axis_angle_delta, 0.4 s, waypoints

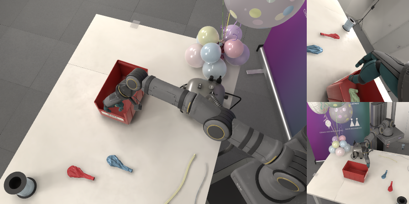R 471 -506 158, 0 -1 -100, 95 -32 0, 17, tips 13 18 105, 13 60 105, 5 37 62. Camera 516 20 1184, -17 -42 -89, -90 43 -3

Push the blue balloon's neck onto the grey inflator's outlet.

position: 2.6 5.4 -1.8; rotation: 0.03 0.01 1.00 20.3; gripper: 1.5; thumb: 0.0 0.2 0.0; index: 0.0 -0.1 0.0; middle: 0.0 0.0 0.0
